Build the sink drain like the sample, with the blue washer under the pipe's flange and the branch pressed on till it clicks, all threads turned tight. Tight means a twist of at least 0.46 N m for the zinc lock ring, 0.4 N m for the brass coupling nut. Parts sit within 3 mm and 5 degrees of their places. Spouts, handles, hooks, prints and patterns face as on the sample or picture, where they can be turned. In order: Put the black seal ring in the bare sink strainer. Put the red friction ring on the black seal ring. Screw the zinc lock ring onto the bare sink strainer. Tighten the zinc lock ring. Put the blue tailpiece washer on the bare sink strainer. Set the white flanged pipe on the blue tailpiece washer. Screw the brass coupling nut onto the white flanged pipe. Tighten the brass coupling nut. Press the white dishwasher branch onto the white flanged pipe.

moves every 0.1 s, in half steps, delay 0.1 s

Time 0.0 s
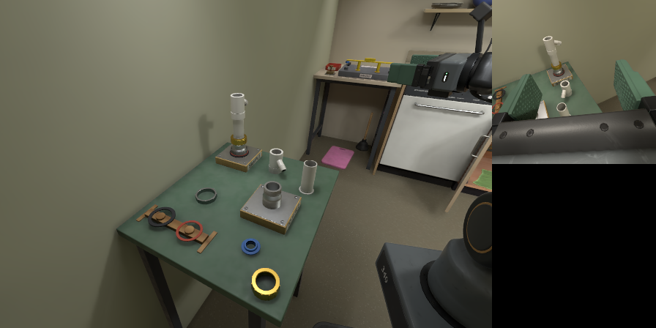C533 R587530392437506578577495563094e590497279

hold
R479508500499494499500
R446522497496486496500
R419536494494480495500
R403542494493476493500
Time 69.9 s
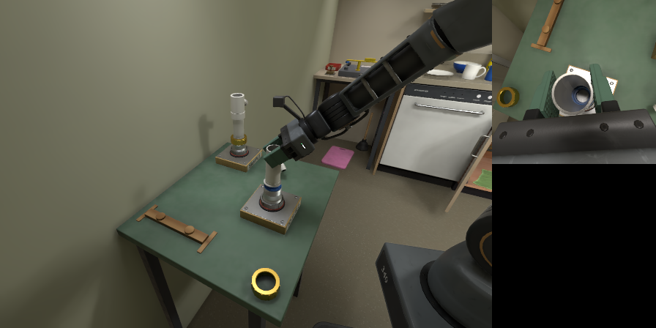C533 R512581380421561503503500600039e587495326

R501502501
R503506503
R503510503
R500510500
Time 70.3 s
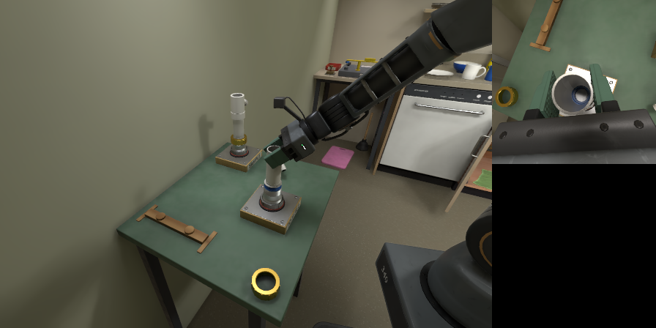C533 R513582381421561503503500600039e587495326

R500510500
R500510500
R500510500
R500508500
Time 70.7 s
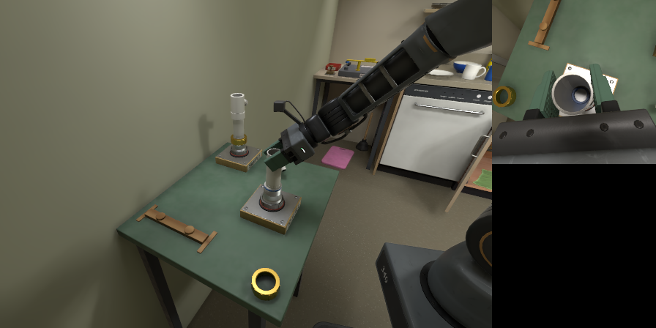C533 R513584381421561503503500600039e586496328

R500500500
hold
hold
hold
hold
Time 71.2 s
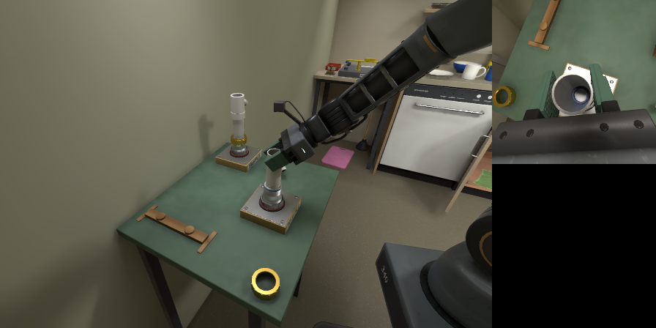C533 R513584381421561503503500600039e586496328

hold
R500500500500500500523
hold
hold
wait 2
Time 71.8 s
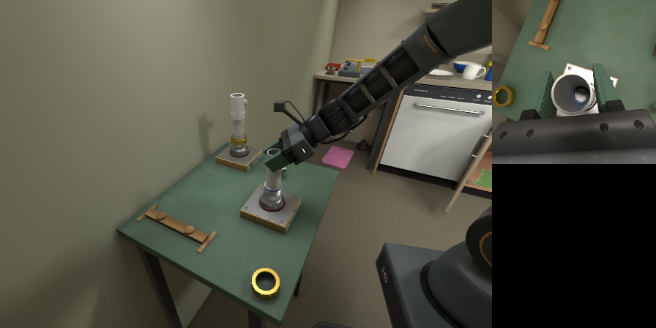C533 R513584381421561503503500600050e586496328

hold
hold
hold
R499478499500496500500
R500454494500492500500
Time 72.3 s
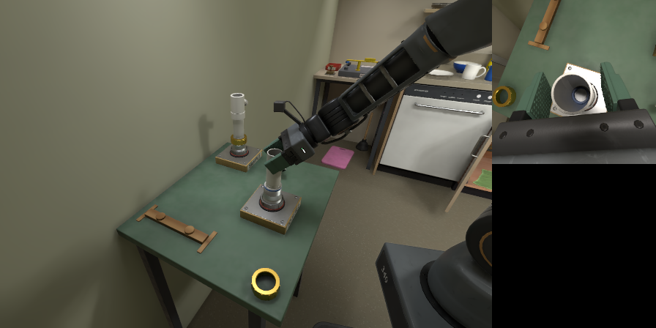C533 R513584381421561503503500600062e586496328

R500432479500486500500
R496424459500480500500
R494454430500474500500
R494498405500472500500
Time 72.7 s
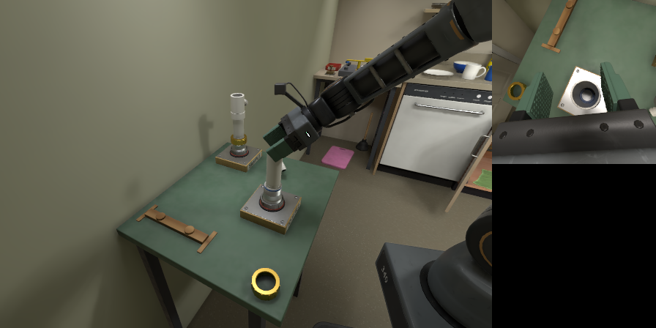C533 R513571376421561495493500600062e591493320

R495530398500474500500
R495544401500478500520
R494552403499480499500
R494554403499480499500
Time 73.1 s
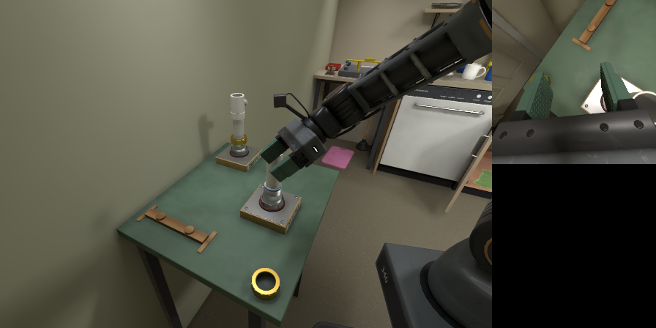C533 R511575355424562481475499597062e593492315

R497556405500478500500
R497560408501478499500
R497570419500480500500
R498580431500482500500
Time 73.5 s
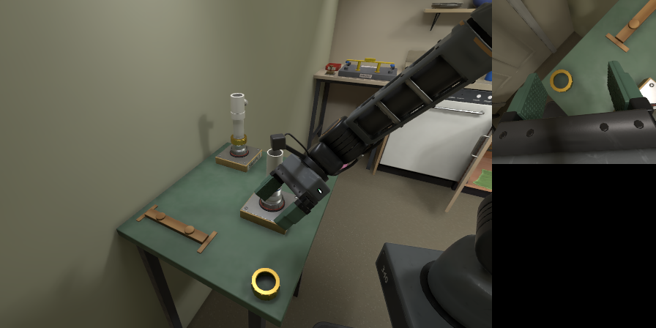C533 R510587335428562469460500592083e589493315

R499590450499482499500
R500592467499484499500
R499576483500490500500
R501554493500494500500
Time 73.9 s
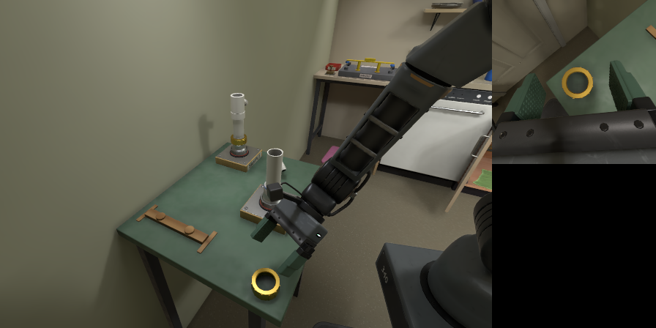C533 R509606323433562460449500586082e573498323

R501528499
R501510501500500500500
hold
hold
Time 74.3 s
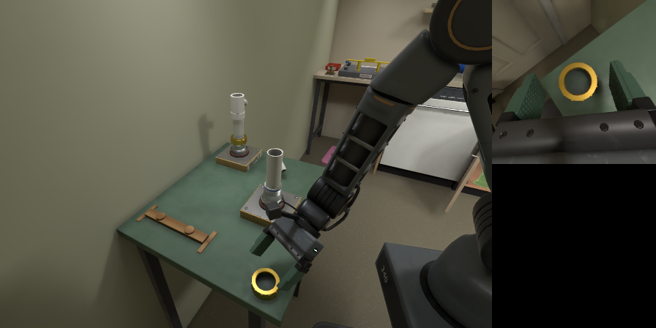C533 R509613322434562458446500584082e566503328

R493514496500500500492
R487530494
R487538494
R493536496
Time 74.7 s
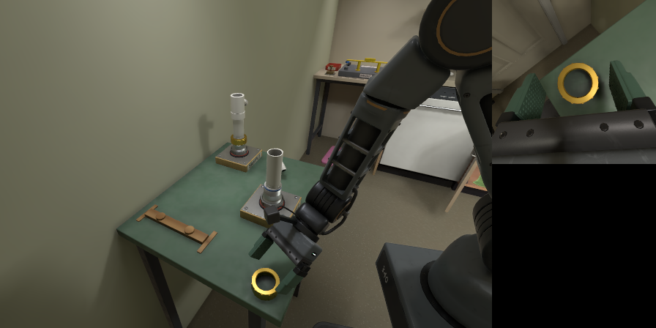C533 R508617322434562458446500584082e563505329

R500532497
R500526500500500500482
hold
hold
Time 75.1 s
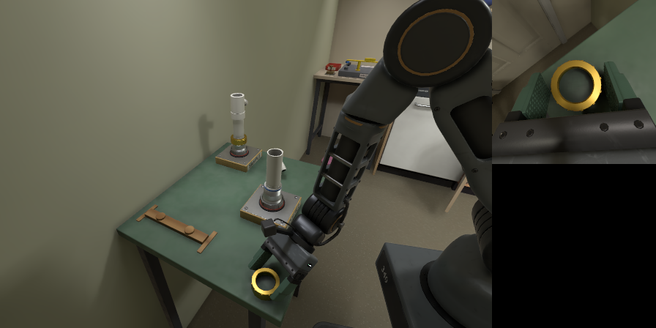C533 R507624321434562458446500584066e556510332

hold
hold
R500498500500500500496
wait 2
R500498500
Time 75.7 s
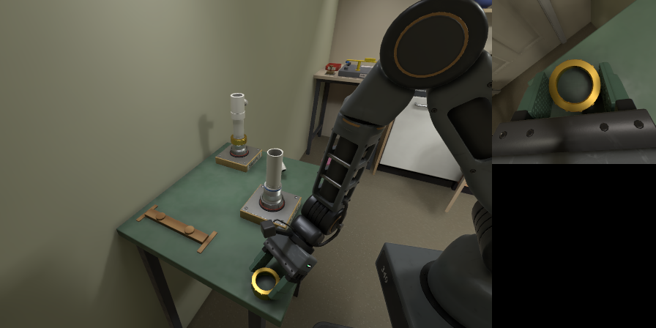C533 R507624321434562458446500584060e556510332

hold
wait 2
R501474499500496500500
R501448499500490500500
R503422500500484500500
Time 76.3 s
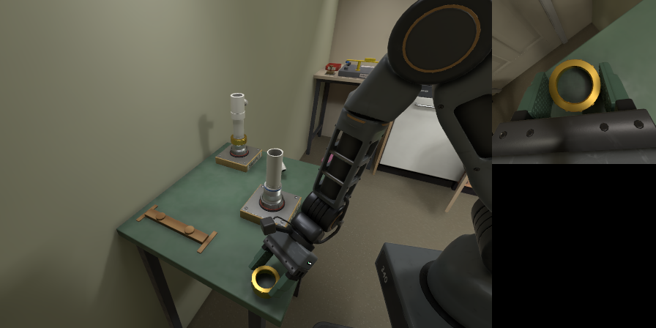C533 R507620321435562457444500583060e558509331

R503404500500480500500
R501396501500478500500
R502396504500478500500
R502400518499474501500
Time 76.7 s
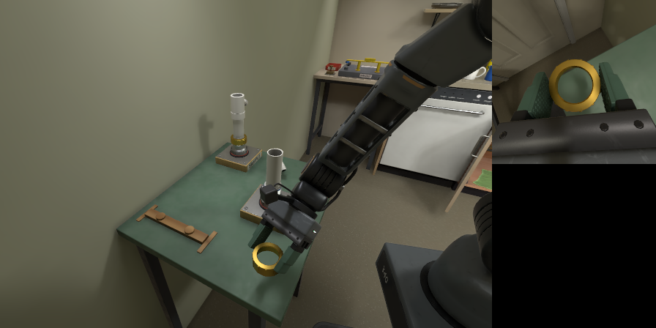C533 R508600321442563448433500574060e573498323

R505404534499470501500
R507418555499468499500
R509434573499466499500
R512452589500464500500
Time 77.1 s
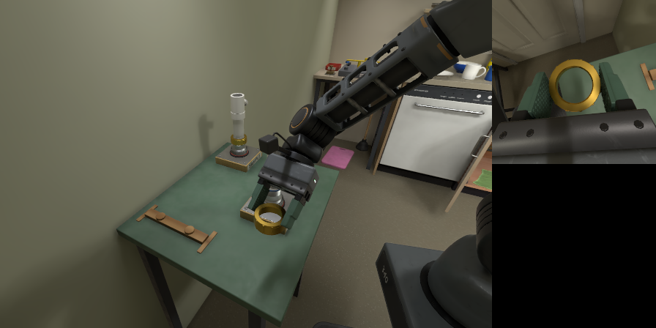C533 R509580330455563436418500557060e582495320

R512464597499466501500
R512470600499466501500
R512472600499466501500
R514474601499466501500
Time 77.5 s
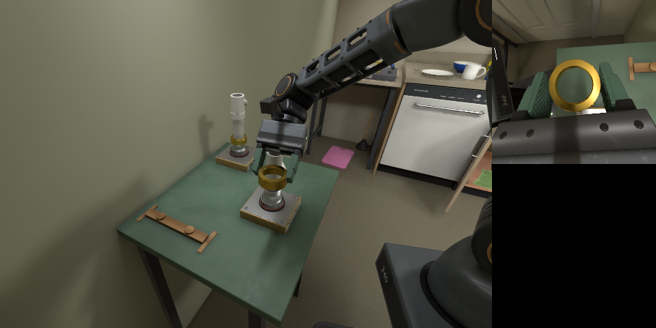C533 R513572350473563427406500535060e577499330

R514478601499466501500
R514486598500466500500
R512496591497470500500
R508512563497478500500
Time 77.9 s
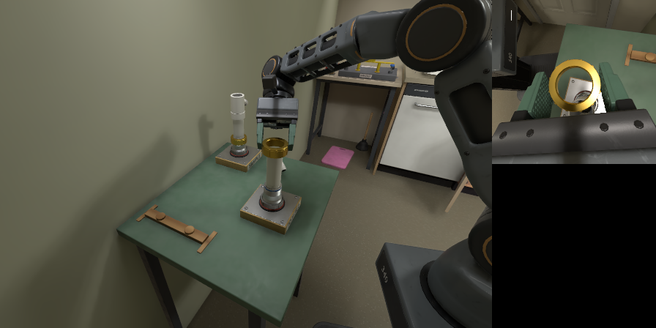C533 R516567372492563423401500511060e570509345

R503526535499488501500
R499520513499494501500
hold
R500502500
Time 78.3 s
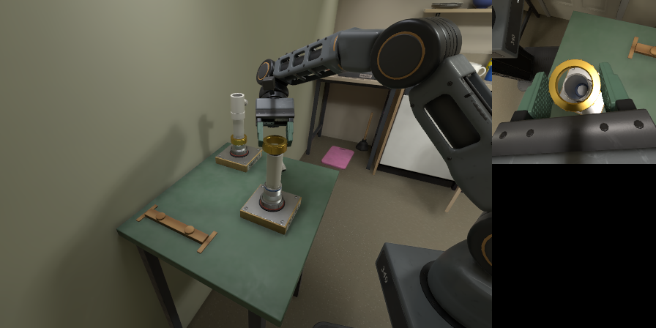C533 R517571379498563422400500503060e566517352

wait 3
R499500499
R499502499
hold
hold
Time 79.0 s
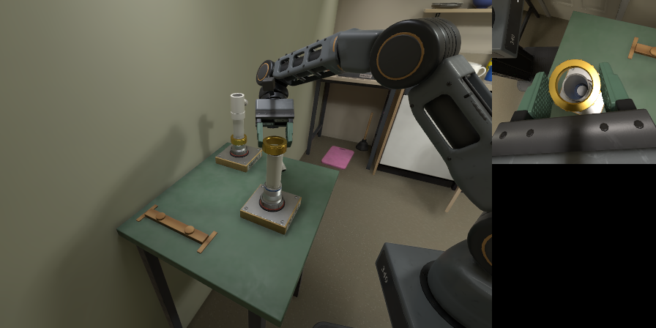C533 R517571379498562422400500503060e566517352

hold
R500500500
R503504500
R503508500
R503510500
R501510501
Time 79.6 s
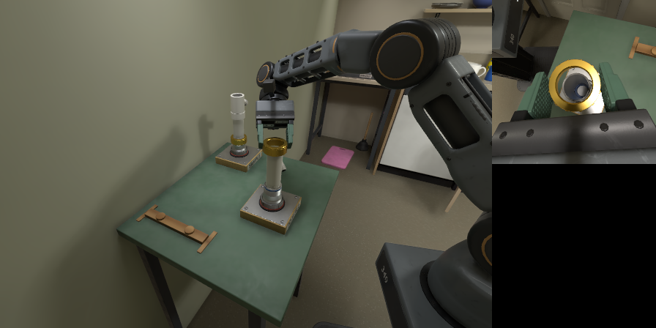C533 R517572379498562422400500503060e566517353

R500510500
R500510500
R500508500
R500508500
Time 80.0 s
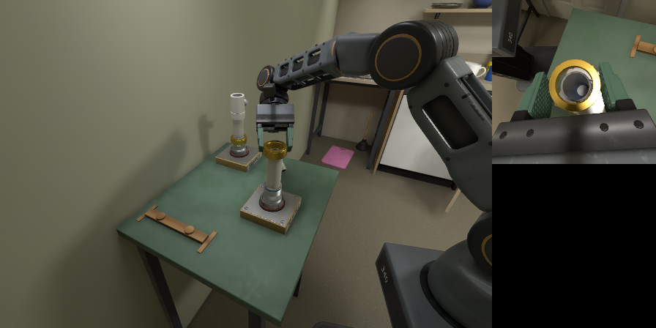C533 R517575379498562422400500503060e566517353

R500510500
R500510500
R500508500
R500510500
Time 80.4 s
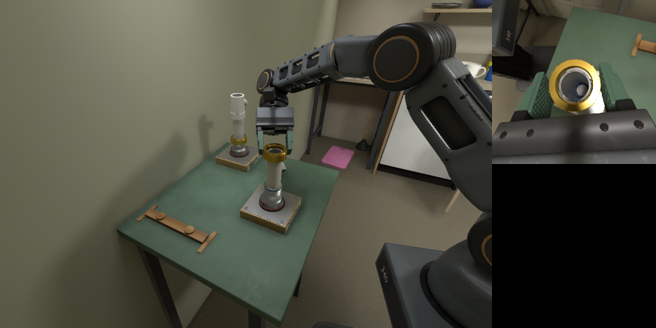C533 R517577379498562422400500503060e565518353

R500510500
R500508500
hold
hold
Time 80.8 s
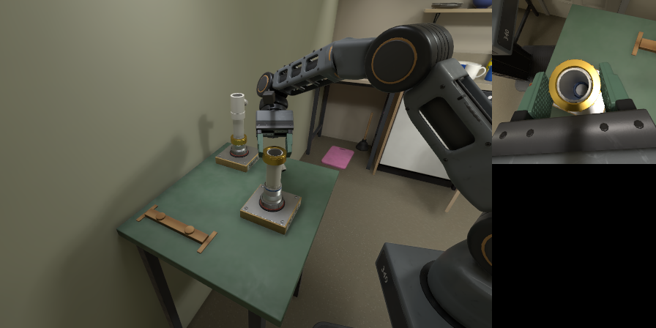C533 R517579379498562422400500503060e565519354

hold
R501522499
R501546499
R500562500
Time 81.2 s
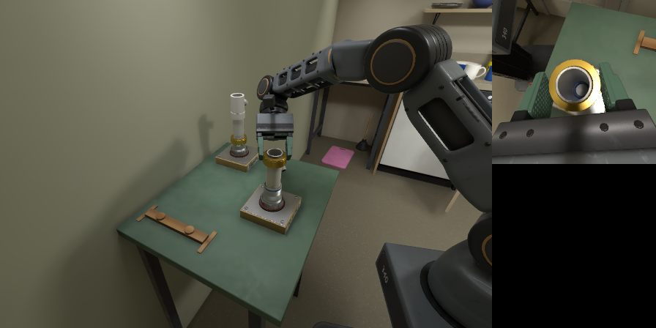C533 R517582379498562422400500503060e565519354

R501564501
R500558500
R500548500
R500534500
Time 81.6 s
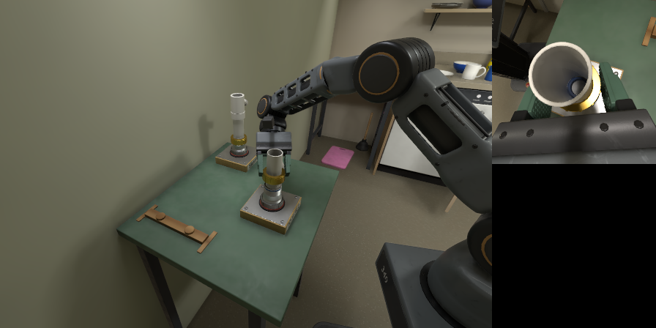C533 R517595379498562422400500503060e562524357

R500520500
R500514500
R500514500
R500514500
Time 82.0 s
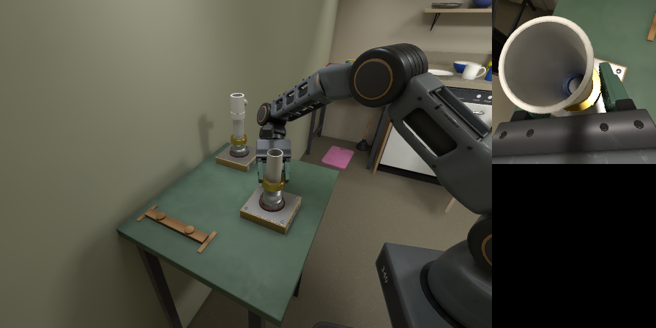C533 R517600379498562422400500503060e561526359

R500512500
hold
hold
R500500500500520500500
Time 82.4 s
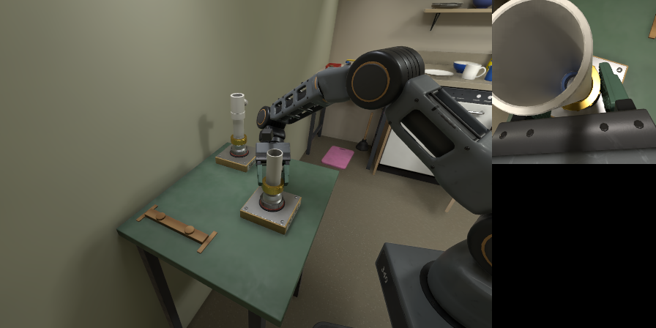C533 R517602379498562422400500503059e561528359

R497500500501544501500
R494500500501572501500
R494500500501592501500
R494500503500604500500
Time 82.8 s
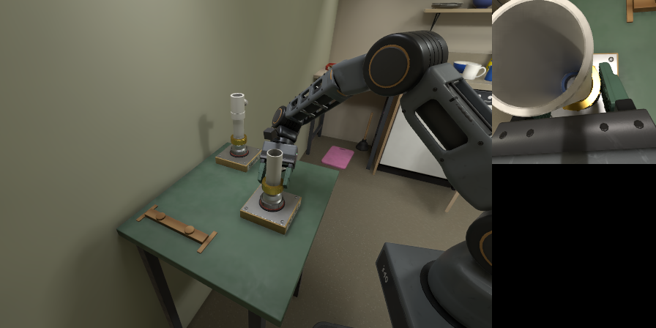C533 R516602379467563429409500542059e567522358

R495500503500606500500
R495500506501606499500
R495500506501602499500
R497500506501590499500
